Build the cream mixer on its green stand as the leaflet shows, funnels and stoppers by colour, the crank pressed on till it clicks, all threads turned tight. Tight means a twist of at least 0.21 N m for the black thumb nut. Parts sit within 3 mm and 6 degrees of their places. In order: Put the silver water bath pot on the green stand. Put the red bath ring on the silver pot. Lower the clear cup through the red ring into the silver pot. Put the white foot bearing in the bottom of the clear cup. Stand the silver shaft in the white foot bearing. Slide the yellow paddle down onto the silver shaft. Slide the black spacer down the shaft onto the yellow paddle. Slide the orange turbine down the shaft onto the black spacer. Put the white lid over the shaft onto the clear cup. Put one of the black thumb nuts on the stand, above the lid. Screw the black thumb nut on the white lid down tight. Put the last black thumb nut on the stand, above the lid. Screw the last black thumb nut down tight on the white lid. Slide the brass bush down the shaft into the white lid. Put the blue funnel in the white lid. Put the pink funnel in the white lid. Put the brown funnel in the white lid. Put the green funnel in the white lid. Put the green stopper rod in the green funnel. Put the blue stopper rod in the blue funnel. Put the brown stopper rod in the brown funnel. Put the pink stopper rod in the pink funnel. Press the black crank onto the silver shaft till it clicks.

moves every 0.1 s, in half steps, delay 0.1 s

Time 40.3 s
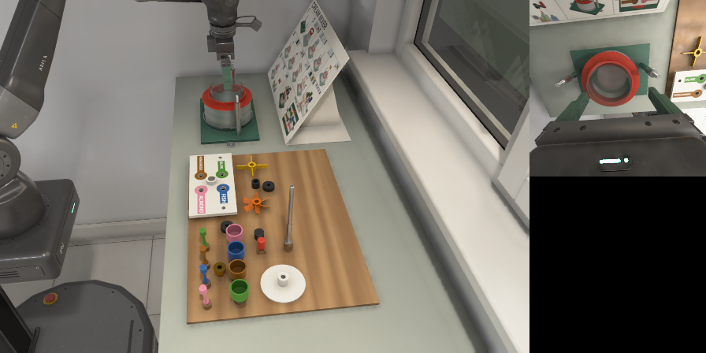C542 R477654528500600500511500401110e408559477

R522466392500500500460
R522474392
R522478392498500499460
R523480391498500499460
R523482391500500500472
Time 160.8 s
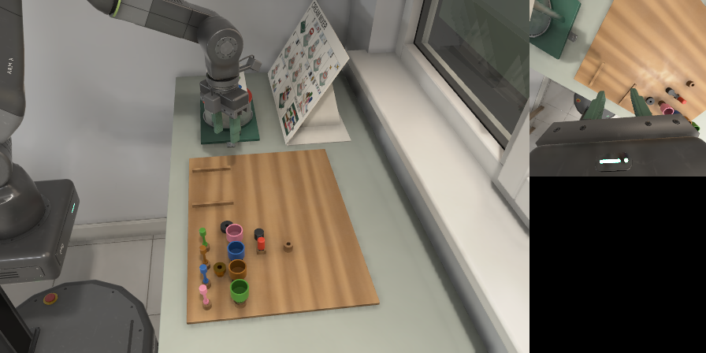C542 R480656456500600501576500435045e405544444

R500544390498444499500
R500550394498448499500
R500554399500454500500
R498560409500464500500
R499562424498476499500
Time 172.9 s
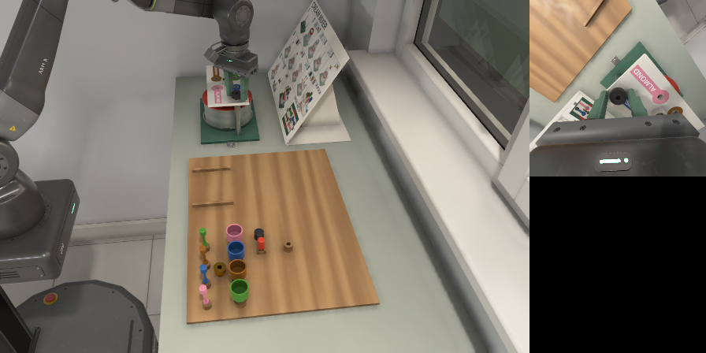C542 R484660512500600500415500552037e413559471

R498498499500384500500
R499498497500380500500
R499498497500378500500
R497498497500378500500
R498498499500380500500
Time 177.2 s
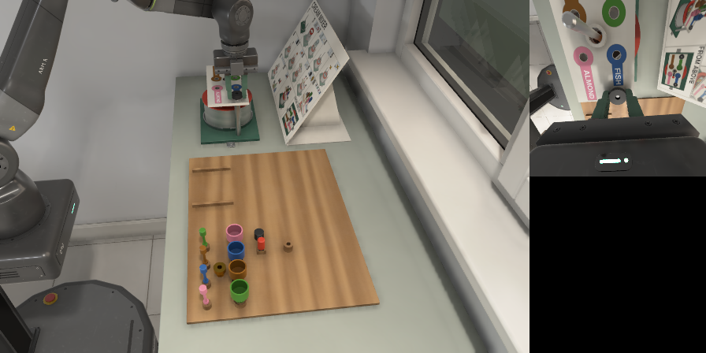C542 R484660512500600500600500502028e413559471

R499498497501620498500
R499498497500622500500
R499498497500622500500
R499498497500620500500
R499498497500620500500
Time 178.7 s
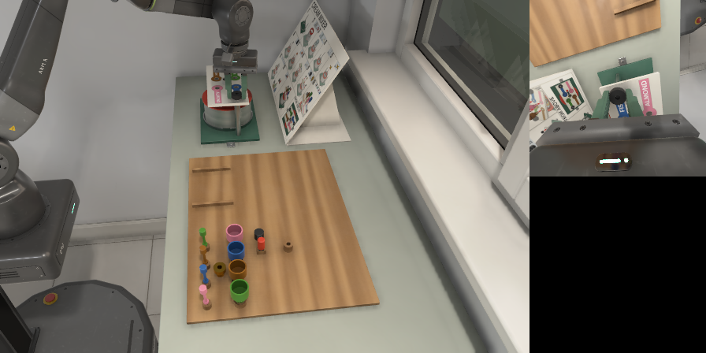C542 R484660512500600500402500518028e413559471

R499498497500572500500
hold
R499498497500504500500
hold
R499498497500500500510
R499498497500500500509
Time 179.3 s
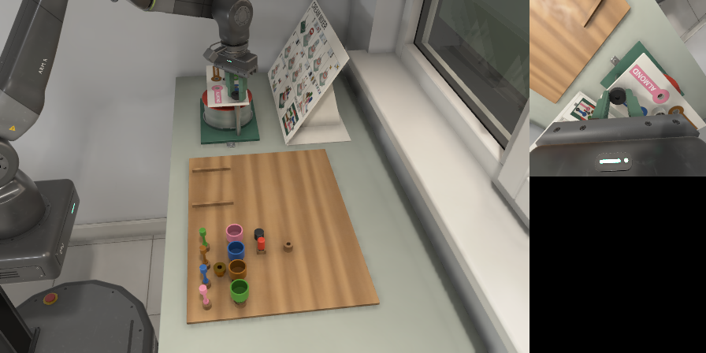C542 R484660512500600500418500558028e413559471

hold
hold
R496498498500492500500
R496498498500450500500
R496498498500406500500
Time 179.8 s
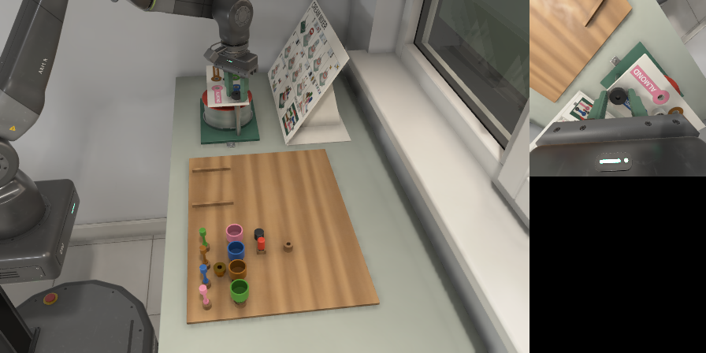C542 R484660512500600500415500553037e413559471

R499498497500384500500
R499498497500380500500
R499498497500378500500
R499498497500378500500
R498498499500380500500
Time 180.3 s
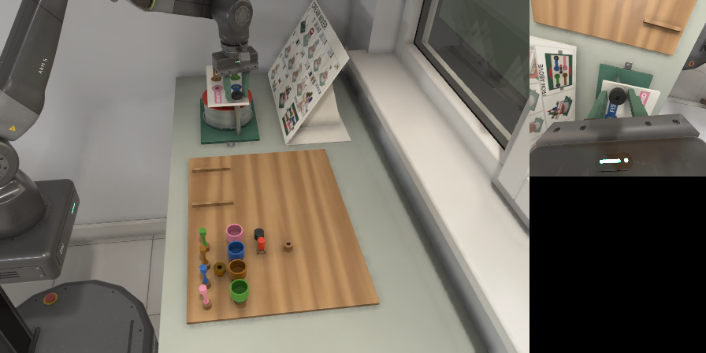C542 R484660512500600500413500450037e413559471

R498498499500380500500
R499498497500380500500
R499498497500380500500
R499498497500380500500
R498496499500378500500
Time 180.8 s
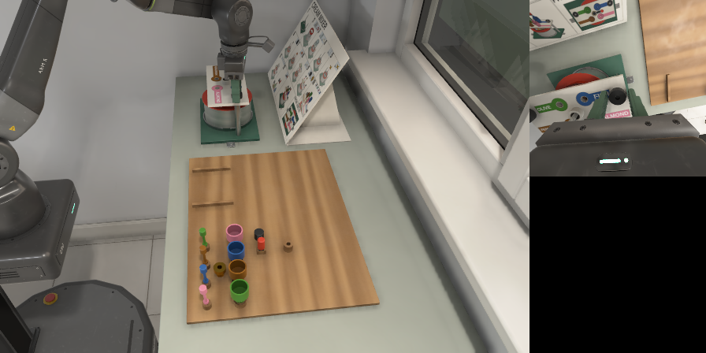C542 R484660512500600500506500400037e413559471

R499496497500378500500
R497498497500380500500
R497498497500380500500
R498498499500380500500
R498498499500380500500
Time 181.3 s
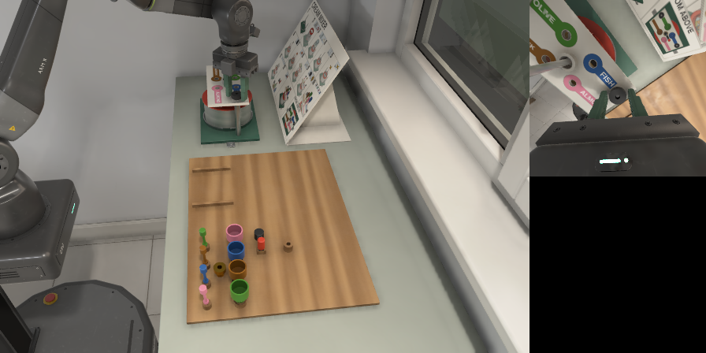C542 R484660512500600500593500462037e413558471

R499498497498378499500
R499498497500378500500
R498498499500380500500
R499498497501380498500
R497498497501380498500
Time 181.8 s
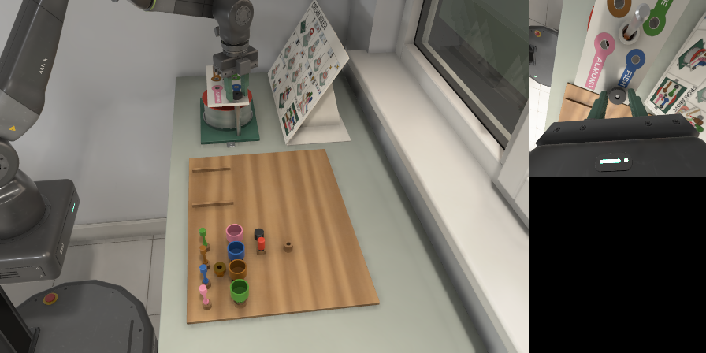C542 R484660512500600500575500567037e413559471

R497498497500380500500
R498498499500378500500
R498498499500378500500
R499498497500388500463
R499498497500430500500
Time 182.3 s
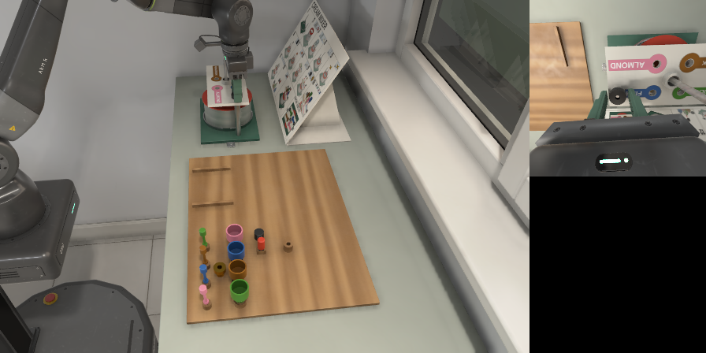C542 R484660512500600500473500596037e413559471

R499498497500474500500
hold
hold
hold
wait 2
R499498497500550500500
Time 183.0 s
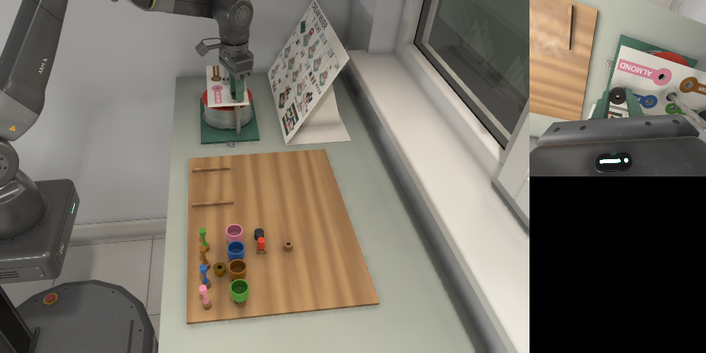C542 R484660512500600500454500589028e413559471

R499498497500600500500
R499498497501618498500
R499498497501620498500
R499498497500620500500
R499498497500620500500
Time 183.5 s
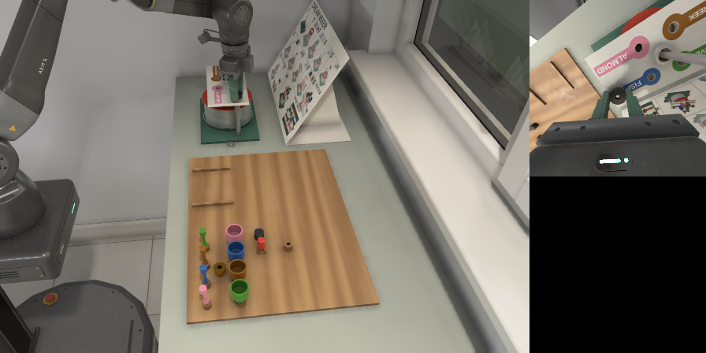C542 R484660512500600500542500591028e413559471

R499498497500622500500
R499498497500622500500
R499498497500620500500
R499498497500620500500
R499498497500622500500
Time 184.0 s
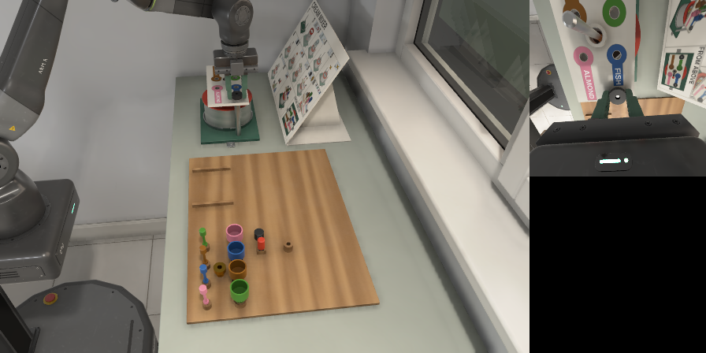C542 R484660512500600500600500503028e413559471

R499498497500622500500
R499498497501620498500
R499498497501620498500
R499498497500622500500
R499498497500622500500
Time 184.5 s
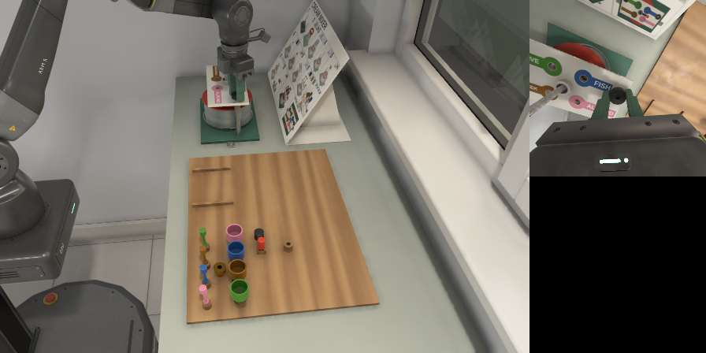C542 R484660512500600500546500411028e413559471

R499498497500620500500
R499498497500620500500
R499498497500620500500
R499498497500622500500
R499498497500622500500
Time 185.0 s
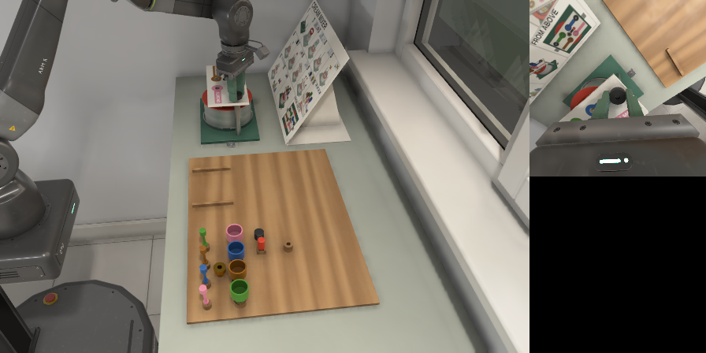C542 R484660512500600500440500420028e413559471

R499498497500620500500
R499498497500620500500
R499498497500622500500
R499498497500622500500
R499498497500612500500
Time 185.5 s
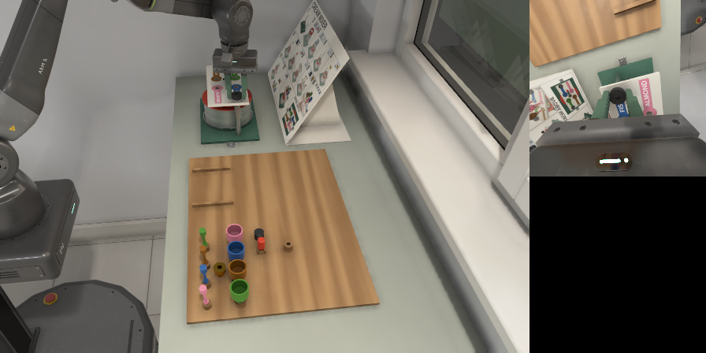C542 R484660512500600500402500519028e413559471

R499498497500570500500
R499498497500526500500
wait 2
R499498497500500500510
R499498497500500500509
hold
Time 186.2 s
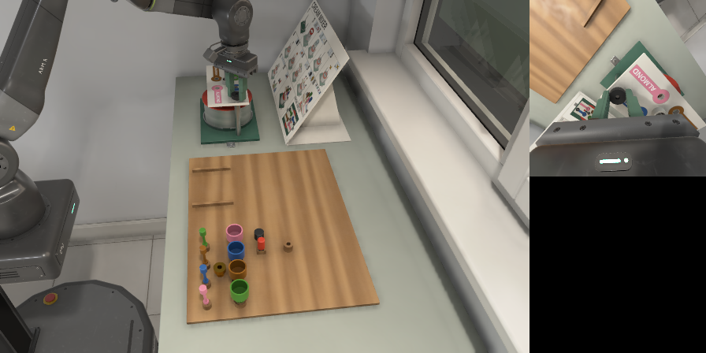C542 R484660512500600500418500558028e413559471

hold
R496498498500492500500
R496498498500450500500
R498498499500406500500
R499498497500384500500
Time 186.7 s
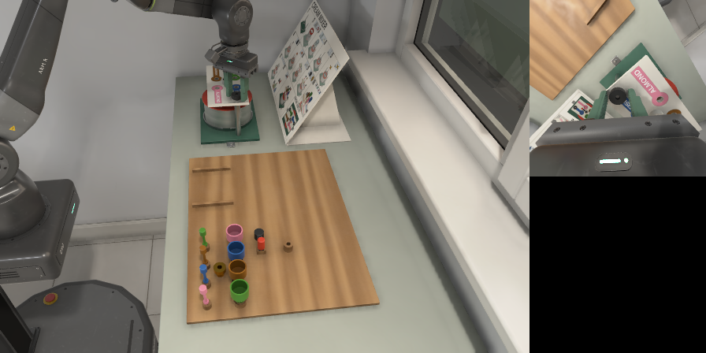C542 R484660512500600500411500545037e413559471

R499498497500380500500
R497498497500380500500
R499498497500380500500
R498498499500378500500
R498498499500378500500
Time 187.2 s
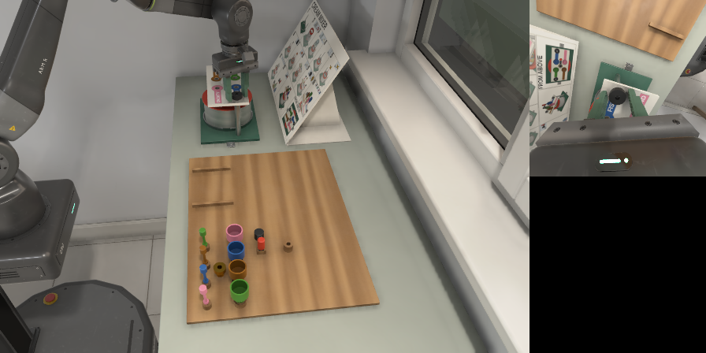C542 R484660512500600500419500441037e413559471

R497498497500380500500
R499498497500380500500
R499498497500380500500
R498498499500380500500
R499498497500380500500
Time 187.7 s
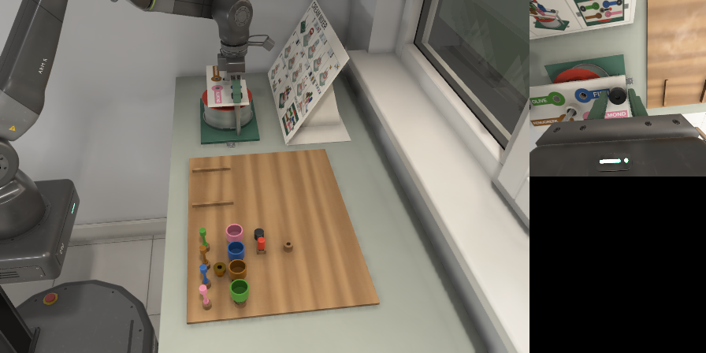C542 R484661512500600500517500402037e413559471

R499498497500378500500
R499498497500378500500
R498498499500380500500
R496498498500380500500
R497498497500380500500
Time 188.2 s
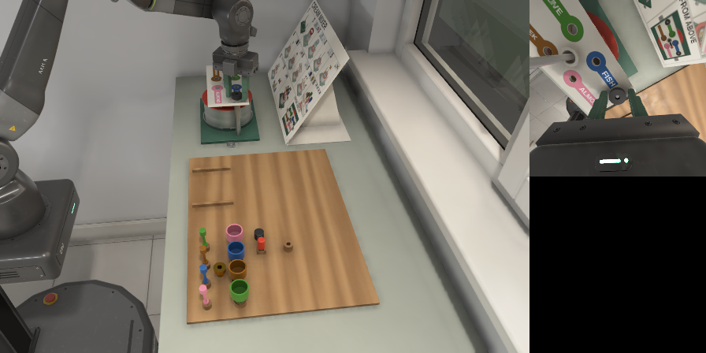C542 R484660512500600500596500472037e413559471

R499498497501378498500
R499498497501378498500
R498498499500380500500
R498498499500380500500
R499498497500380500500
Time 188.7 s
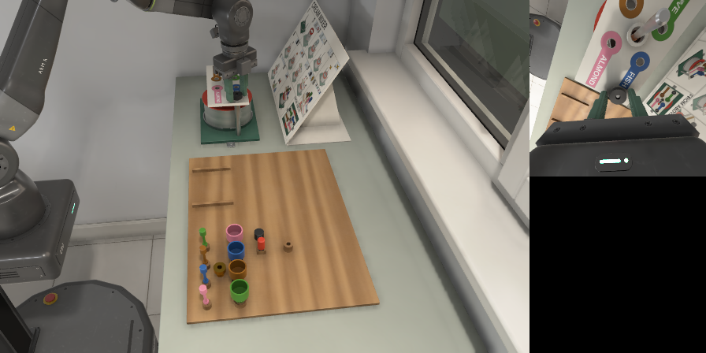C542 R484660512500600500567500574037e413559471

R497498497501380498500
R499498497501378498500
R499498497500386500463
R499498497500430500500
R499498497500474500500
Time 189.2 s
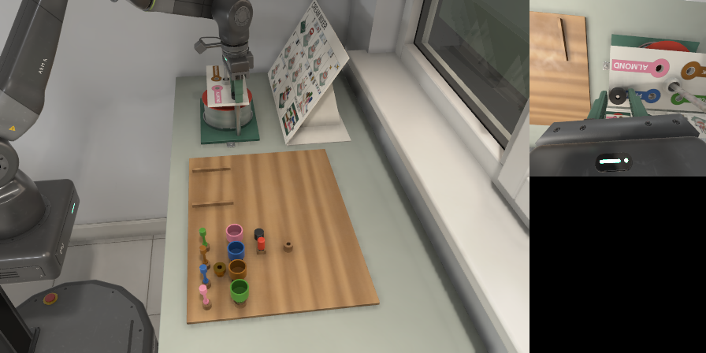C542 R484660512500600500464500593037e413559471

hold
hold
hold
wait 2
R499496497500550500500
R499496497500600500500
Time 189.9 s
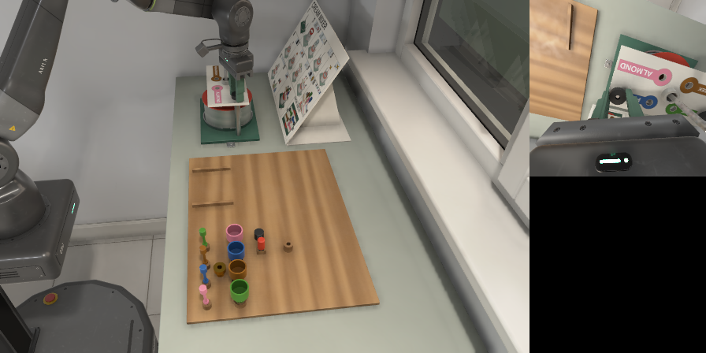C542 R484661512500600500457500590028e413559471

R499496497500620500500
R499496497500620500500
R499496497500620500500
R499496497500622500500
R499496497500622500500
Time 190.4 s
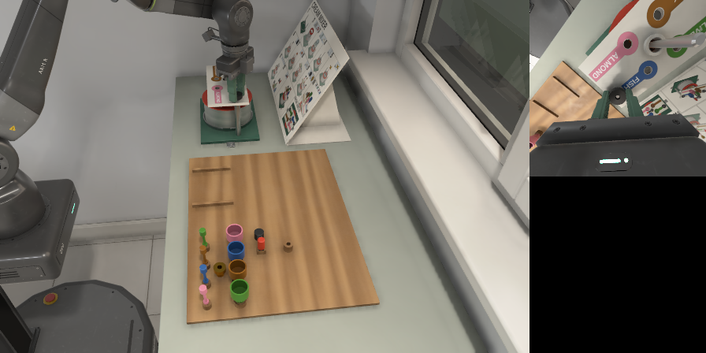C542 R484661512500600500561500579028e413559471

R499496497500620500500
R499496497500620500500
R499496497500622500500
R499498497500622500500
R499498497500620500500
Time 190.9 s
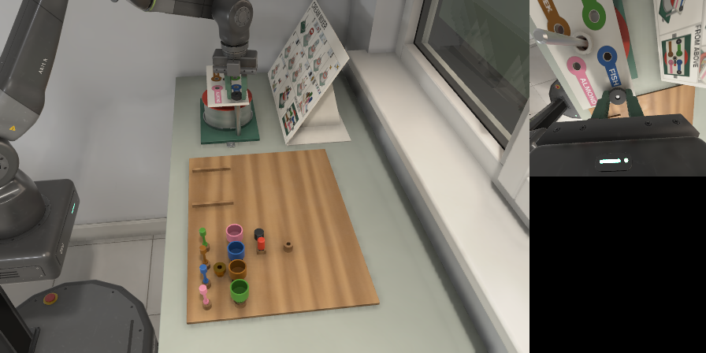C542 R484661512500600500595500469028e413559471

R499498497500620500500
R499498497500622500500
R499498497500622500500
R499498497500620500500
R499498497500620500500
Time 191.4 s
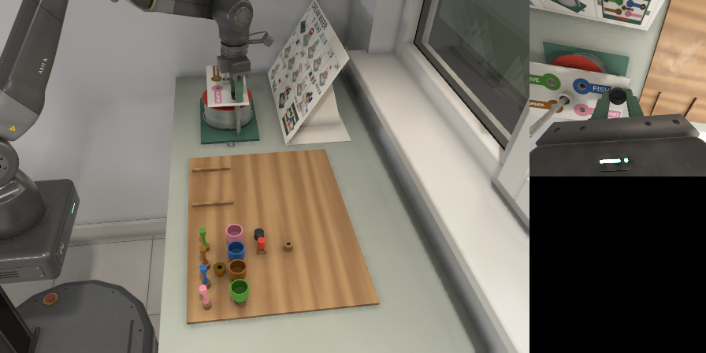C542 R484661512500600500525500403028e413559471

R499498497500622500500
R499498497500622500500
R499498497500620500500
R499498497500620500500
R499498497500622500500
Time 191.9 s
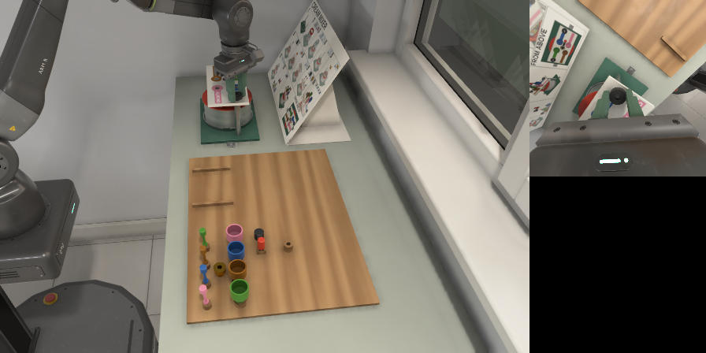C542 R484661512500600500424500435028e413559471

R499498497500622500500
R499498497500620500500
R499498497500620500500
R499498497500614500500
R499498497500572500500
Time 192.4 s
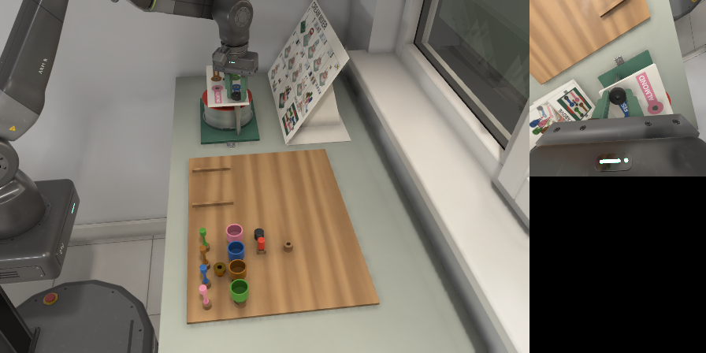C542 R484661512500600500408500540028e413559471

R499498497500526500500
hold
hold
R499496497500500500510
R499496497500500500508
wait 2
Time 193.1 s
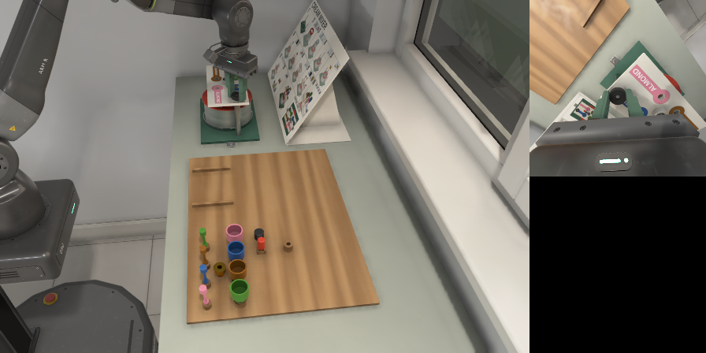C542 R484661512500600500419500558028e413559471

R496498498500492500500
R496500498500450500500
R498498499500406500500
R499498497500384500500
R499498497500380500500
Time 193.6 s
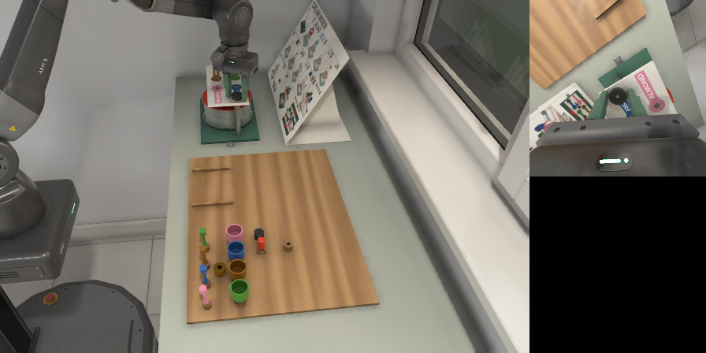C542 R484661512500600500404500527036e413559471

R497498497500380500500
R499498497500378500500
R498498499500378500500
R498498499500380500500
R499498497500380500500
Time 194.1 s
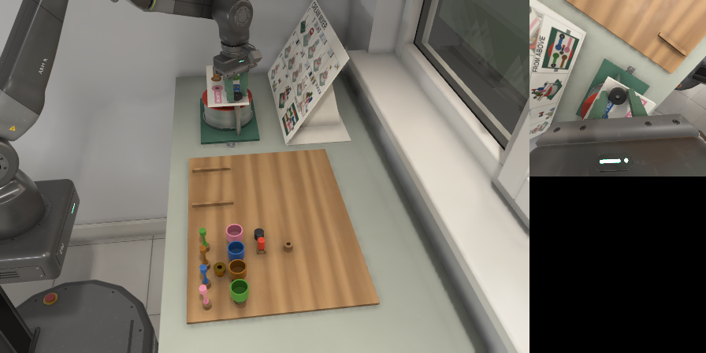C542 R484661512500600500434500425036e413559471

R499498497500380500500
R499498497500380500500
R496498498500378500500
R497498497500378500500
R499498497500380500500
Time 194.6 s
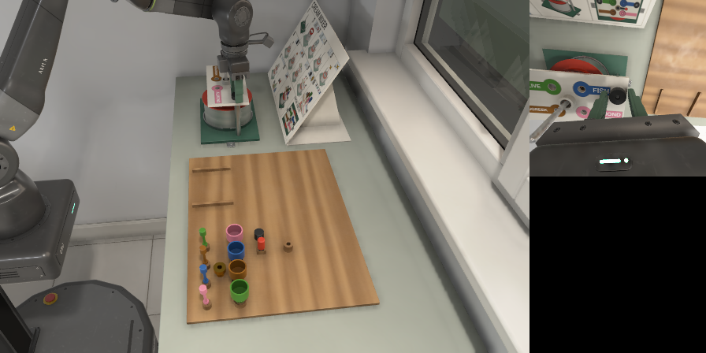C542 R484661512500600500539500408036e413559471

R499498497500380500500
R498498499500378500500
R498498499500378500500
R499498497500380500500
R499498497500380500500
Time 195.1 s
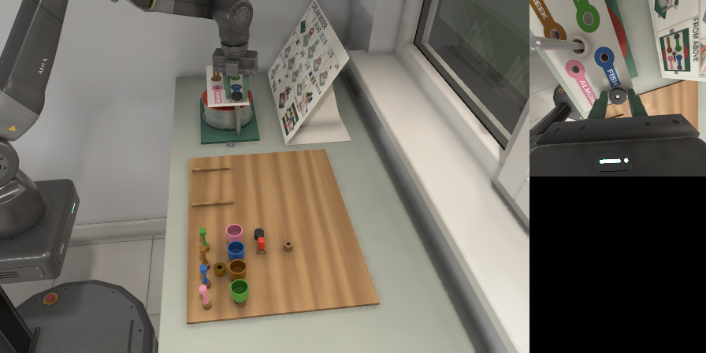C542 R484661512500600500600500495036e413559471

R499498497500380500500
R496498498500380500500
R496498498501378498500
R499498497501378498500
R499498497500380500500
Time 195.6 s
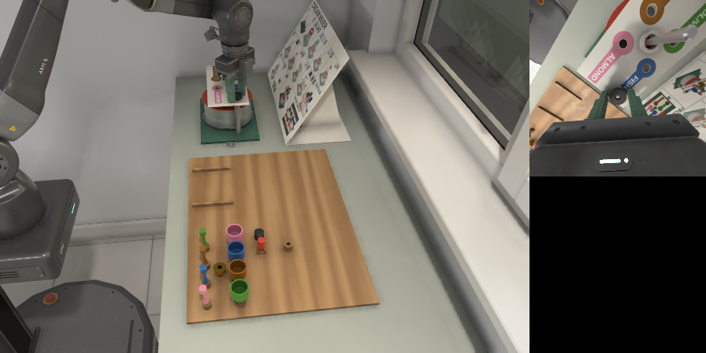C542 R484661512500600500549500587036e413559471

R499498497500380500500
R499498497500388500464
R499498497500428500500
hold
hold
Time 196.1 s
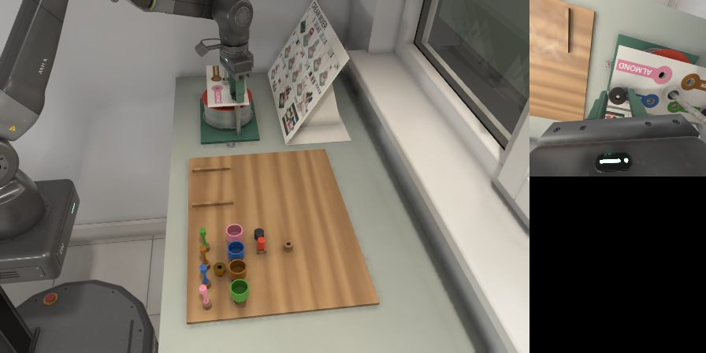C542 R484661512500600500455500589036e413559471

hold
hold
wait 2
R499498497500546500500
R499498497500592500500
R499498497500612500500
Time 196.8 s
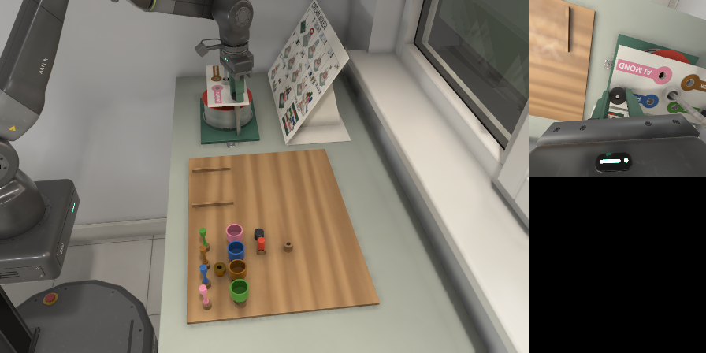C542 R484661512500600500466500594028e413559471

R499498497500614500500
R499498497500614500500
R499498497500614500500
R499498497500614500500
R499498497500614500500
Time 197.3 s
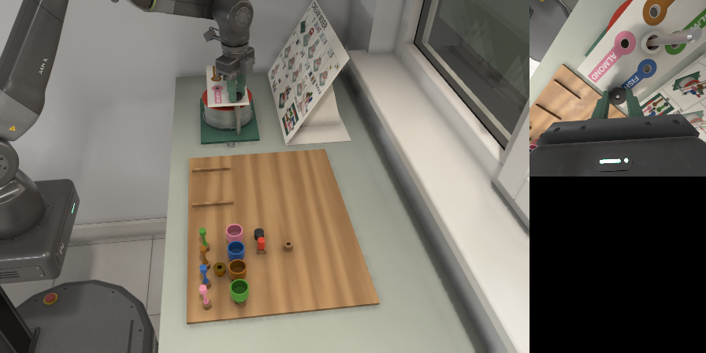C542 R484661512500600500564500577028e413559471

R499498497500614500500
R499498497500614500500
R499498497500612500500
R499498497500612500500
R499498497500614500500
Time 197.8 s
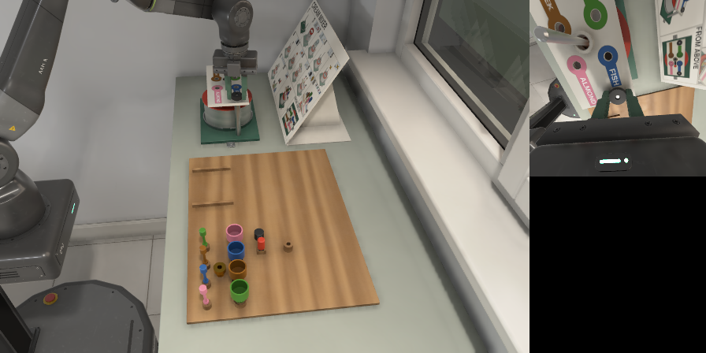C542 R484661512500600500598500483028e413559471

R499498497500614500500
R499498497500614500500
R499498497500614500500
R499498497500614500500
R499498497500614500500
